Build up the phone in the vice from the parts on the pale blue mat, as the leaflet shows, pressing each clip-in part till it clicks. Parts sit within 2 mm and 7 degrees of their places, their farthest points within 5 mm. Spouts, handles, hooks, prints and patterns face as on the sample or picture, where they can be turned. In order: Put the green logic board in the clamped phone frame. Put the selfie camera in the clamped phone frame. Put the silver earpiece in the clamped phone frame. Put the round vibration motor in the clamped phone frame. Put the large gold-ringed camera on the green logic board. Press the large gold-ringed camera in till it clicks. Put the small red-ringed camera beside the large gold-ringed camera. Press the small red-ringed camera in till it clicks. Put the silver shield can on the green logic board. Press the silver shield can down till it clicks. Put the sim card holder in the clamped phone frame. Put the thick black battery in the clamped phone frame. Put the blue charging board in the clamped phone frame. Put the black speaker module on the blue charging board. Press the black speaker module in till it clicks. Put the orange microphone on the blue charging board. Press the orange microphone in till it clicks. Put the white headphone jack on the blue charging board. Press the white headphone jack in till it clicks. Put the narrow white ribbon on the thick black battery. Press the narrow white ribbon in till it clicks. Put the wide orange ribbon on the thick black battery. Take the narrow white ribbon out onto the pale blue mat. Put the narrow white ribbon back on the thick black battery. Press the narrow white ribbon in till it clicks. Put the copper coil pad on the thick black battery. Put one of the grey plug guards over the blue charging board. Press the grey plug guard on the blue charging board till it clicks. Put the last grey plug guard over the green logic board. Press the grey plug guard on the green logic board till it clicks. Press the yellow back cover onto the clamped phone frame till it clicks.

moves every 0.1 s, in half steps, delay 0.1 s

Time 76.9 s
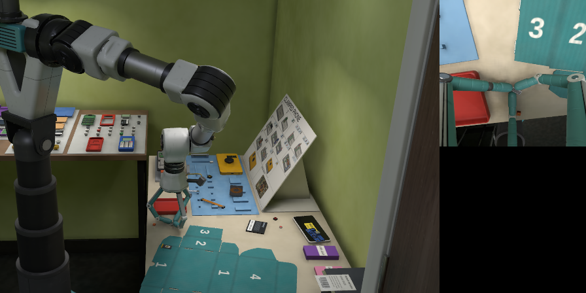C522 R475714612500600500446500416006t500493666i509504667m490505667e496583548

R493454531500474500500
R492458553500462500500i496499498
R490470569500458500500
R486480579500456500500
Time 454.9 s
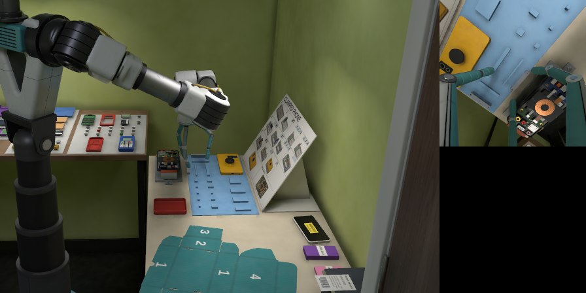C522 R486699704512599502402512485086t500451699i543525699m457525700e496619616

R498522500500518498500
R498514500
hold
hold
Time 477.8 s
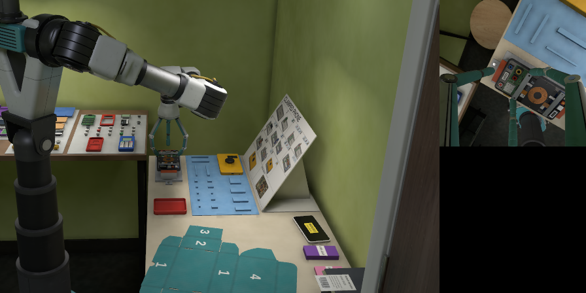C522 R462696718499599513509513401081t500451700i539523699m461524699e495614627

Ri500503500m501502500
hold
Ri501501500m500503500
Ri501501501m499503501
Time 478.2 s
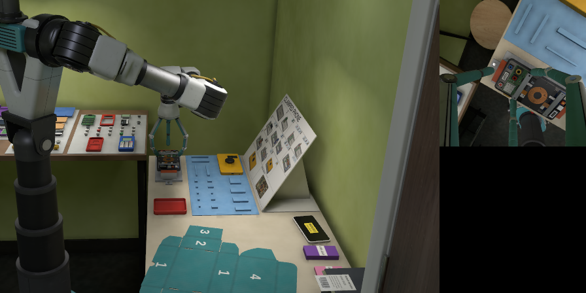C522 R462696718499599513509513401082t500450700i540526699m461524699e495614627

R496496497i502501501m498503501
R496494499i502499500
R496490499i502498500m498499500
R498486502m498498500
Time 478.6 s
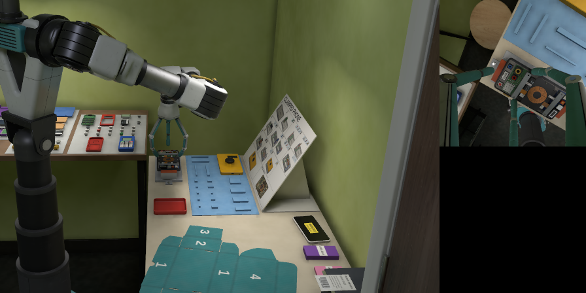C522 R462696718499599512509513401086t500450700i542526700m459527700e495614627

R498486500
hold
R496494499
hold
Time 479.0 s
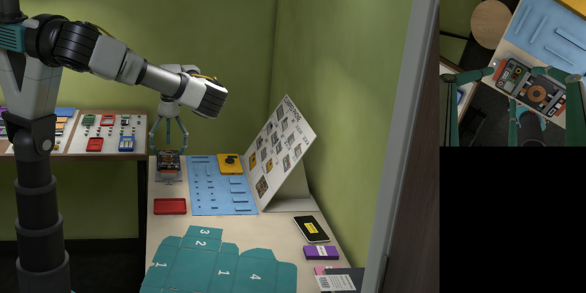C522 R462694718499599513509513401086t500450700i543525700m457525700e496613627

hold
hold
R499498496t500503500i498499500m502498500
R497498491t500508500i493496500m507496500
R498498488t500512500i490494500m510494500
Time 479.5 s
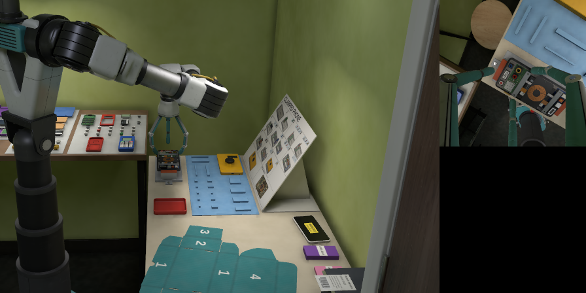C522 R462694718499599513509513401080t500454700i540523700m460523700e496613626

R498498490t500512500i490494500m511494500
R499498492t500512500i489494500m511494500
Rt500506499i493496499m507496499
Rt500521494i474485492m526485492
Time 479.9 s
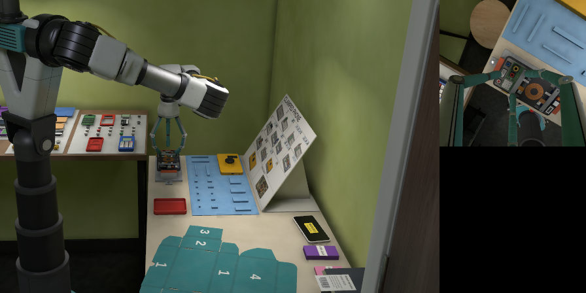C522 R462694716499599513509513401050t500469700i527516699m473516700e496613625

Rt500502500i498499500m501499500
Rt500496502m495503502
hold
hold
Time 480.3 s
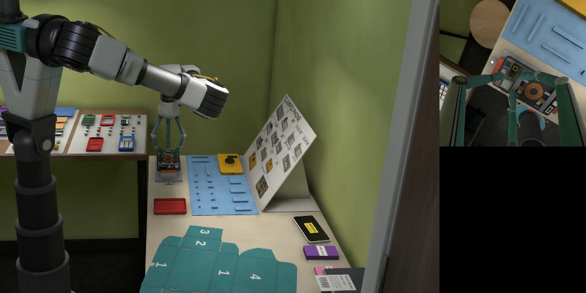C522 R462694716499599513509513401044t500471700i524514699m475514699e496613625

hold
R496504499
R496512499
R498520500
R498524500
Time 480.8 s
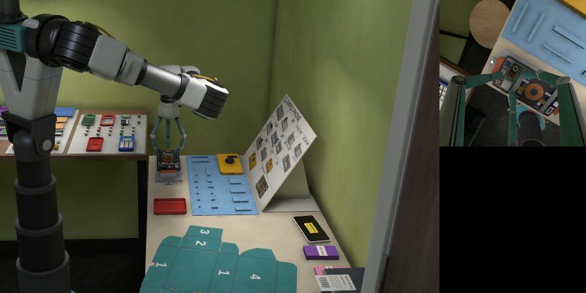C522 R462695716499599513509513401045t500471700i525515699m475515699e496614625

R498528500
R498532500
Ri500501502m499500502
hold
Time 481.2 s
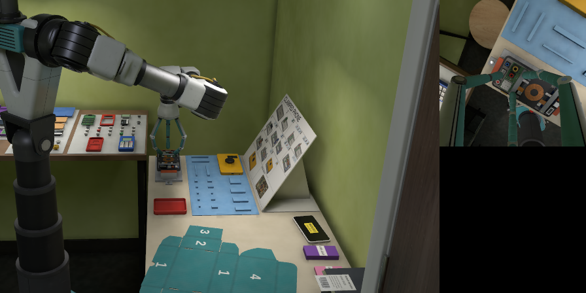C522 R462695716499599512509512401045t500471700i526514698m475514697e496614626

R498520500i500501503m499501503
R498510500
R498498500i500502504m499501504
R498488500
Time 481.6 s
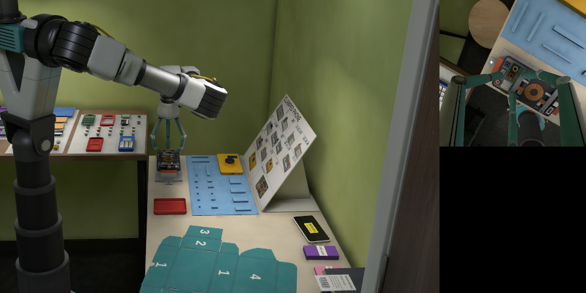C522 R462695716499599512509512401045t500471700i525514700m475515700e496614626

R496488499
R496490497
Ri500499499m500500499
Ri500499498m501500498
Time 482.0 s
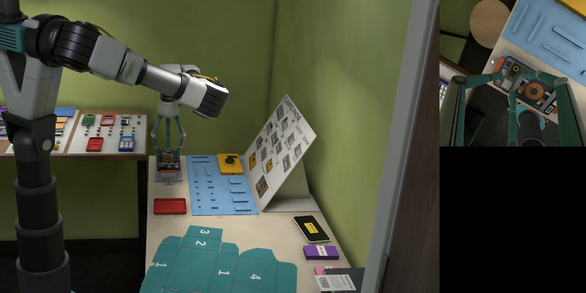C522 R462694716499599512509512401047t500471700i525516701m474515701e496613625

hold
R498496500t500499500i501500499m499500499
R498488500
R502478500
R522472501498500500500
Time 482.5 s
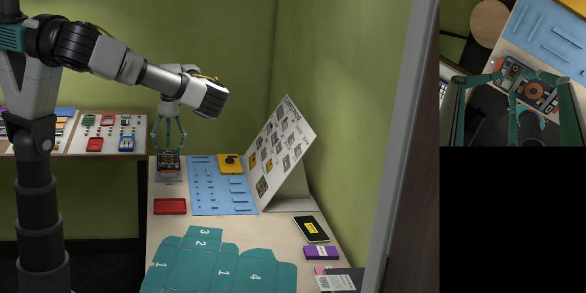C522 R462693716499599513509513401047t500470700i526515700m474515700e497612625

R546474503496500499500
R576484503494500499500
R600496505494500499500
R616506505492500499500
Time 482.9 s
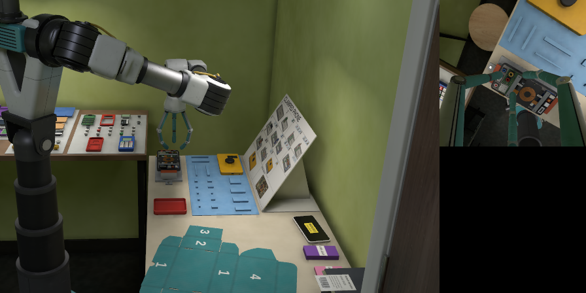C522 R472689717499599510509510401047t500470700i526515700m474515700e498609624

R625512505492500499500
R625512505492502499500
R625512505494502497500
R620512506494500497500
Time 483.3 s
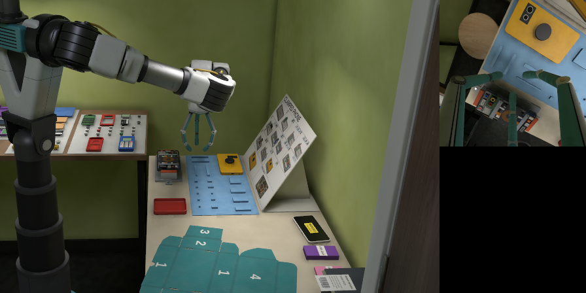C522 R495691717499600505508505400047t500470700i526515700m474515700e499607625

R615514505494500497500
R598518505494500497500
R576524503494500497500
R544526501
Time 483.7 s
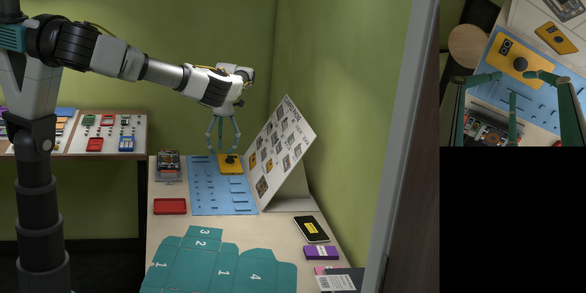C522 R515695718499600501508501400048t500470700i526515700m474515700e497606632

R520524499
R504514499
R500506498
hold
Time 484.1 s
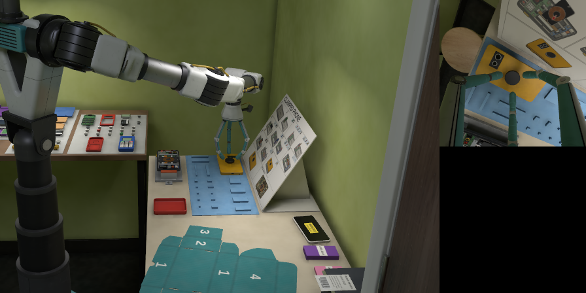C522 R520699718500600500509500400048t500470700i526515700m474515700e496607634

hold
hold
R496500499
R496504499
R496512501
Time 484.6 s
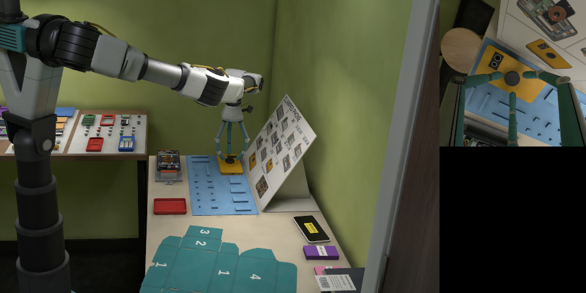C522 R520699718500600500509500400048t500470700i526515700m474515700e495607634

R496516501
R496516499
R498510500
R498504500
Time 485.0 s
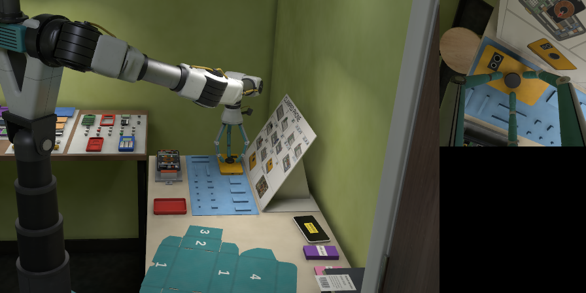C522 R520703718500600500508500400048t500470700i526515700m474515700e494608635

hold
hold
hold
Rt500506500i495497500m505497500
Rt500512500i490494500m510494500
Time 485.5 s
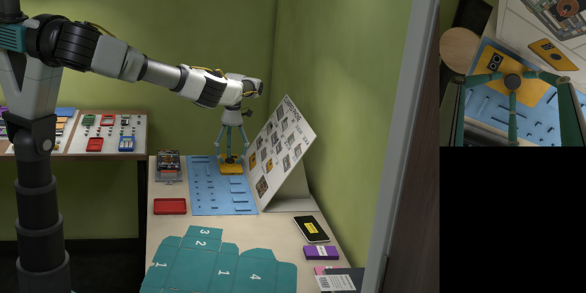C522 R520703718500600500509500400045t500471700i525514700m475514700e494608635

Rt500512500i489494500m511494500
Rt500503499i496498499m504498499
Rt500506497i490494496m509494496
Rt500512495i484490493m516490493
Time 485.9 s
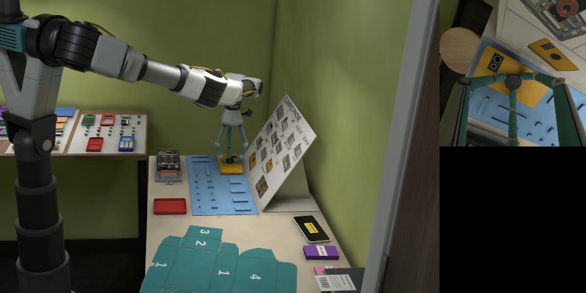C522 R520703718500600500508500400032t500478699i519511700m480511700e494608635

Rm516491494
hold
hold
R496488499
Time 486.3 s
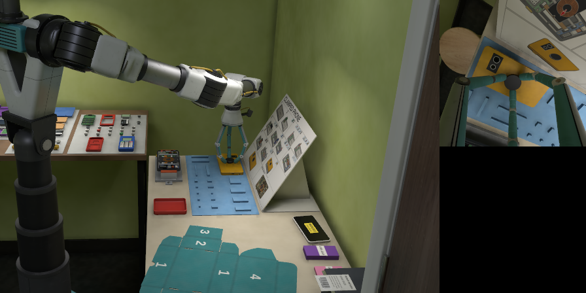C522 R520703718500600500509500400030t500479699i519510699m481511699e494608635

R496476499m516490494
R492456499
R482442495
R459434490
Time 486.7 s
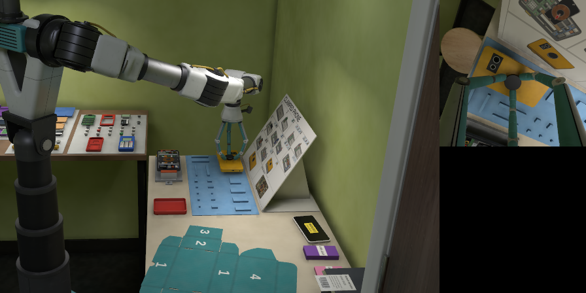C522 R519697718500600500509500400030t500479699i519510699m481511699e496606633

R432438484
R402452479
R386468475
R379480474
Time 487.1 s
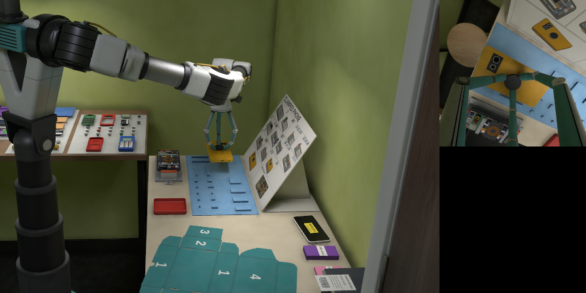C522 R504689715501600501509500400030t500479699i519510699m481511699e500604626

R377484473
R375484473
R375484473
R379488474
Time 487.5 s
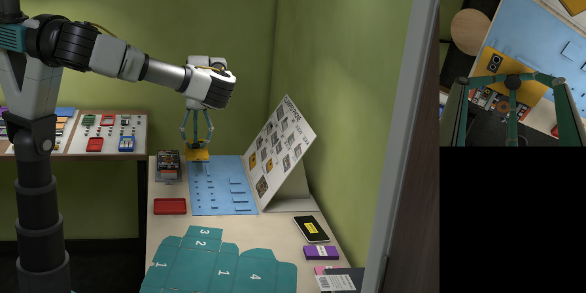C522 R482686710501600500508500400030t500479699i519510699m481511699e500606623

R388494475
R408510480i484492494m515489494
R431524486
R459530492
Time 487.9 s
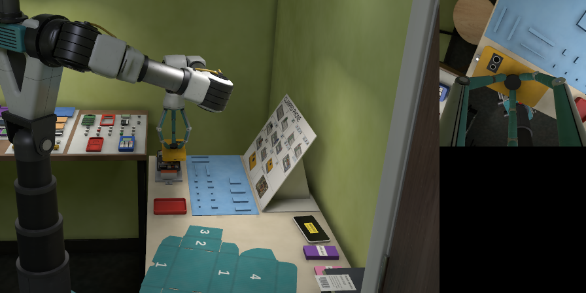C522 R465687707501600500509500400030t500479699i518511699m480510699e498609625

R481526495
R492516497
hold
R498500500
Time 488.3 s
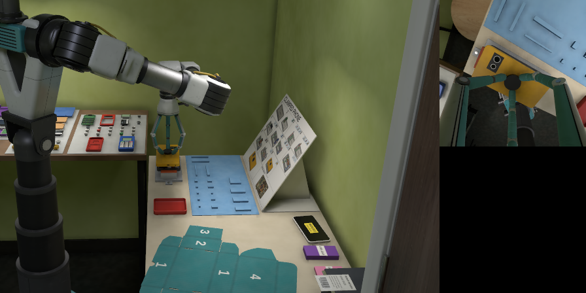C522 R463691706500600500508500400030t500478699i518511699m480510699e497611625

Ri486491495m517491494
hold
hold
hold
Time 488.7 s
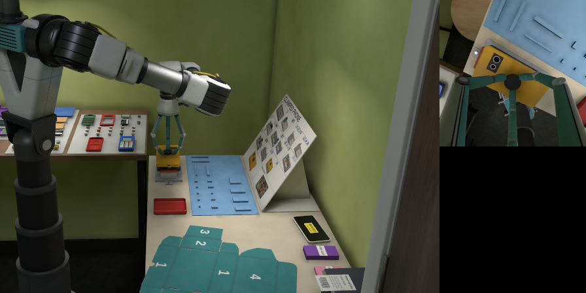C522 R463691706500600500509500400030t500479699i518510699m481511699e497611625

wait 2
R498498500
R500500500
R500502498
hold
R498502498500502500500
R498504500
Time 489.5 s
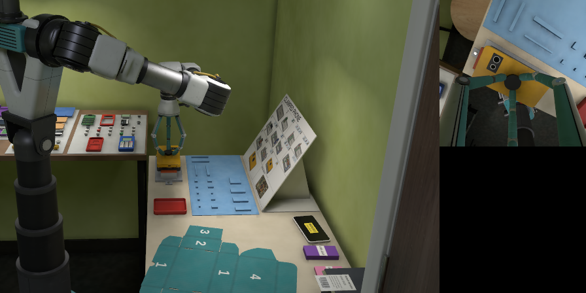C522 R463692706500600500508500400030t500479699i518510699m481511699e498611624

R498506500
R498506500
R496504499
R496504499
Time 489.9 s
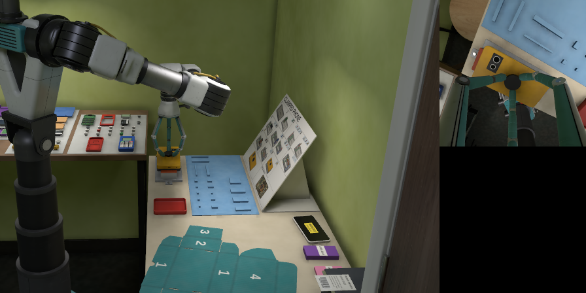C522 R464693706500600500508500400030t500479699i518510699m481511699e497611624

R496506499
R498510500
R498516500
R498524500
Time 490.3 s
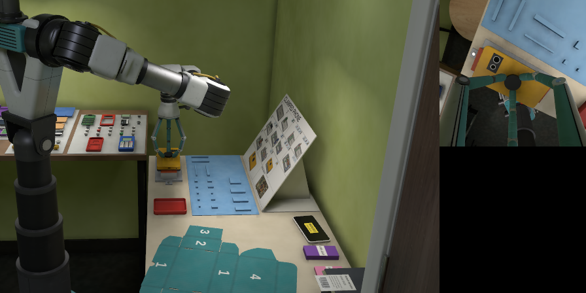C522 R463694706500600500508500400030t500479699i518511699m481511699e497612624

R498530498t500510497m515489494
R498534498t500511497m516490495
hold
hold
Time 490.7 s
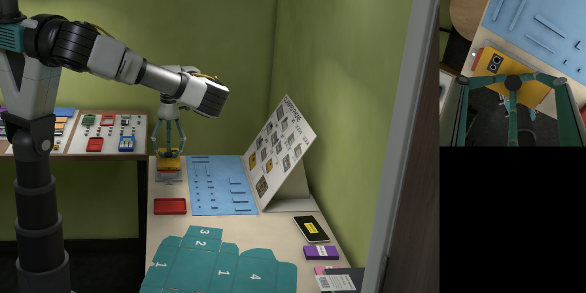C522 R463695706500600501508501400030t500480698i519511698m481512697e497612625

hold
R499520496
R499510496
R499502496
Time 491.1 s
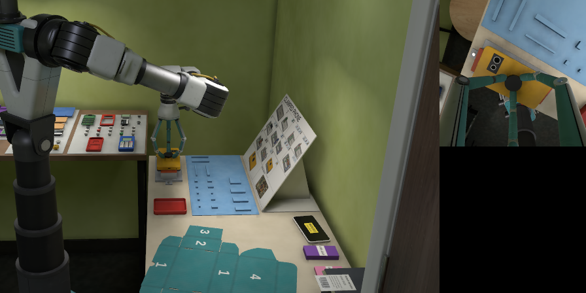C522 R463695706500600500508500400030t500480698i519511698m481512698e497612625

R499494496
R499492496
R498492498
hold
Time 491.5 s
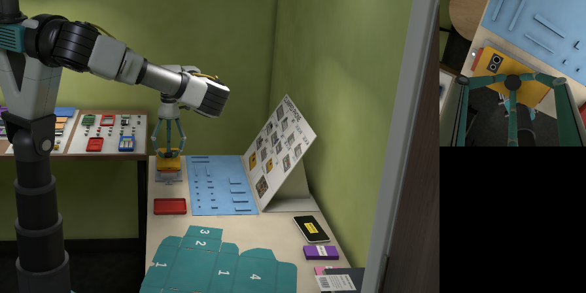C522 R463694706500600500508500400030t500479698i518511698m481511698e497612624

hold
hold
Rt500506499i493496498m508496498
R496498499t500501500i501500500m501500500
Rt500499500m499500500
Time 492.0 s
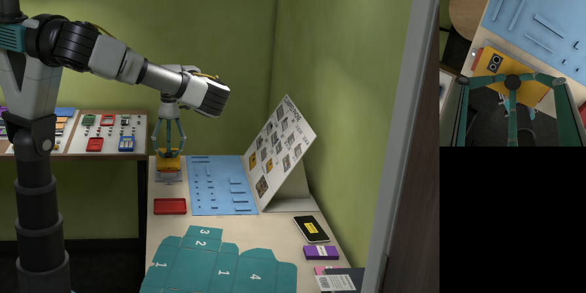C522 R463694706500600500508500400034t500477699i520511699m479512699e497612624

Rt500499500i501501500m499501500
R498498498t500498500i501501500m498501500
Rt500497500i502501500m498501500
Rt500496500i503502500m497501500
Ri504502500m498501500
Rt500497500m498501500
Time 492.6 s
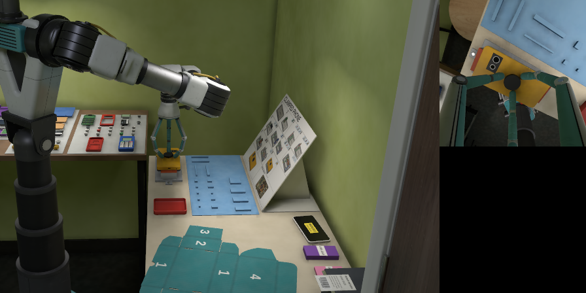C522 R464694706500600500508500400042t500473699i523513699m476513699e497612624

Ri502501500m499501500
Rm499501500
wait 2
R496492499
R496484499
R498472500
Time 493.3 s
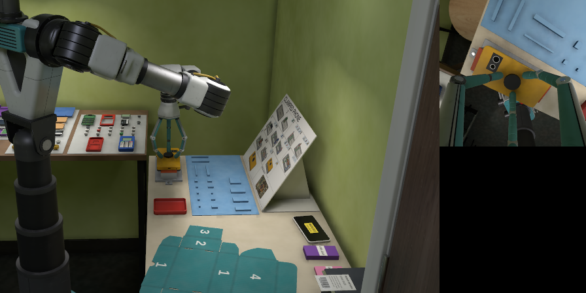C522 R463693706500600500508500400045t500471699i525514699m475515699e497611624

R498460500
R498448502
R496440499
R498438500
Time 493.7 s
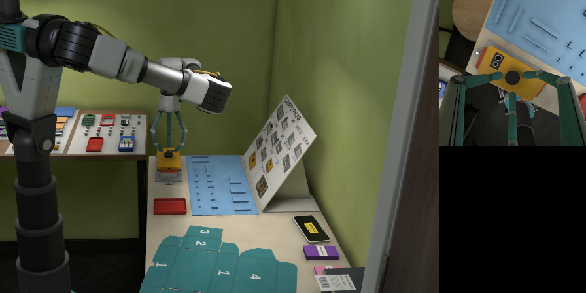C522 R463685706500600500508500400045t500471699i525514699m475515699e499608624

R498436500
R498442500
R496448499
R496462499
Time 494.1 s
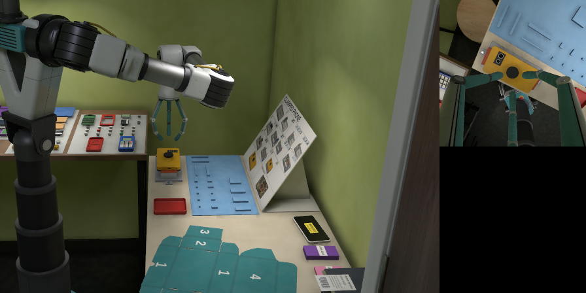C522 R463675706500600500508500400046t500471699i525514699m475515699e500604625

R496474499
R498484500
hold
hold
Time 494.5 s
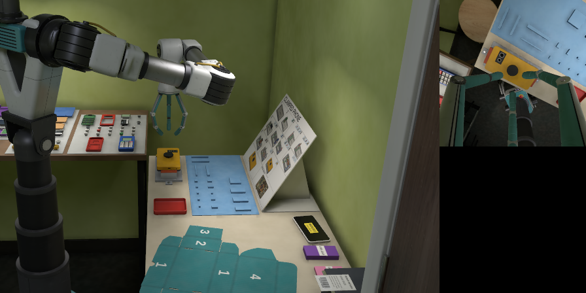C522 R464672706500600500508500400046t500471699i525514699m475515699e500603625

hold
hold
hold
hold
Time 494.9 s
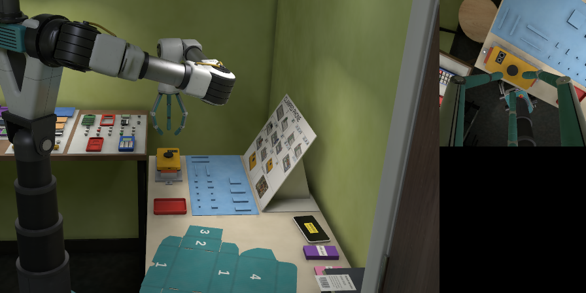C522 R464672706500600500508500400046t500471699i525514699m475515699e500603625

hold
hold
hold
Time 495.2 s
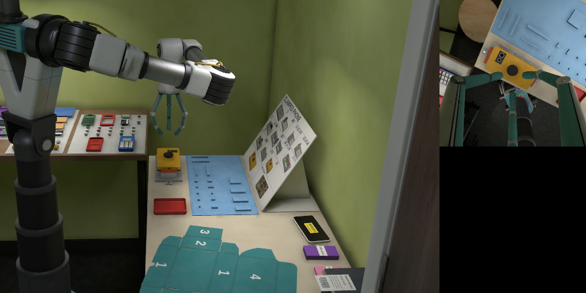C522 R464672706500600500508500400046t500471699i525514699m475515699e500603625

R496498499
done
